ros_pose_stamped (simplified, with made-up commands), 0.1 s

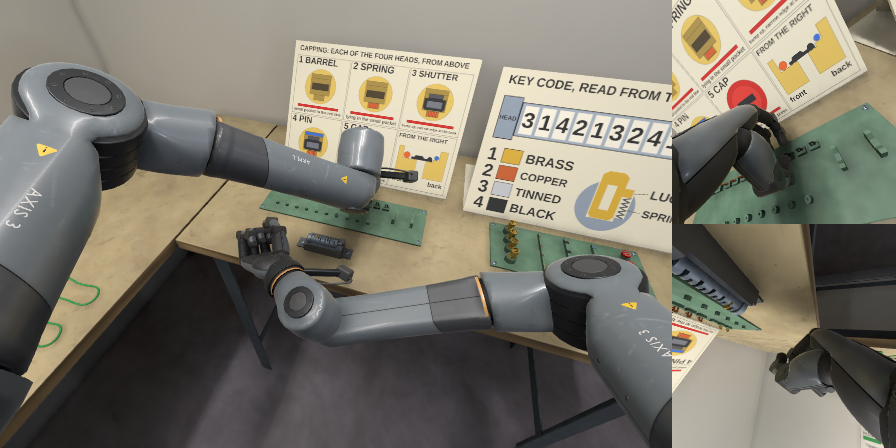R 529 191 918, 81 37 46, 16 61 -78, 0, tips 38 63 102, 25 42 64, 6 40 65, -13 37 59. L 675 -10 839, 0 0 -100, -100 4 0, 5, tips 18 -31 107, 25 -62 109, 6 -44 75, -13 -40 66. Base. Head 6 46. Camera 130 8 1322, 69 7 -72, 10 -99 0
right_pose: {position: {x: 0.5290, y: 0.1905, z: 0.9177}, orientation: {x: -0.354, y: 0.384, z: -0.265, w: 0.811}}
right_gripper: {position: 0.0000}
right_thumb: {thumb_x: 0.0377, thumb_y: 0.0632, thumb_z: 0.1023}
right_index: {index_x: 0.0248, index_y: 0.0424, index_z: 0.0644}
right_middle: {middle_x: 0.0056, middle_y: 0.0403, middle_z: 0.0645}
right_ring: {ring_x: -0.0130, ring_y: 0.0373, ring_z: 0.0593}
left_pose: {position: {x: 0.6755, y: -0.0096, z: 0.8386}, orientation: {x: 0.692, y: -0.722, z: 0.001, w: 0.000}}
left_gripper: {position: 0.0049}
left_thumb: {thumb_x: 0.0177, thumb_y: -0.0313, thumb_z: 0.1074}
left_index: {index_x: 0.0253, index_y: -0.0615, index_z: 0.1090}
left_middle: {middle_x: 0.0056, middle_y: -0.0439, middle_z: 0.0747}
left_ring: {ring_x: -0.0131, ring_y: -0.0402, ring_z: 0.0663}
base: {forward: 0.0000, left: 0.0000, turn_left: 0.000}
head: {pan: 0.100, tilt: 0.804}

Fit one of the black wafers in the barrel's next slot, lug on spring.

right_pose: {position: {x: 0.5290, y: 0.1907, z: 0.9177}, orientation: {x: -0.354, y: 0.383, z: -0.265, w: 0.811}}
right_thumb: {thumb_x: 0.0370, thumb_y: 0.0644, thumb_z: 0.1017}
right_index: {index_x: 0.0248, index_y: 0.0420, index_z: 0.0638}
right_middle: {middle_x: 0.0056, middle_y: 0.0404, middle_z: 0.0649}
right_ring: {ring_x: -0.0127, ring_y: 0.0372, ring_z: 0.0598}
left_pose: {position: {x: 0.6755, y: -0.0094, z: 0.8388}, orientation: {x: 0.692, y: -0.722, z: 0.001, w: 0.000}}
left_gripper: {position: 0.0000}
left_thumb: {thumb_x: 0.0177, thumb_y: -0.0361, thumb_z: 0.1074}
left_index: {index_x: 0.0253, index_y: -0.0567, index_z: 0.1090}
left_middle: {middle_x: 0.0056, middle_y: -0.0441, middle_z: 0.0742}
left_ring: {ring_x: -0.0133, ring_y: -0.0398, ring_z: 0.0660}
base: {forward: -0.0003, left: 0.0000, turn_left: 0.000}
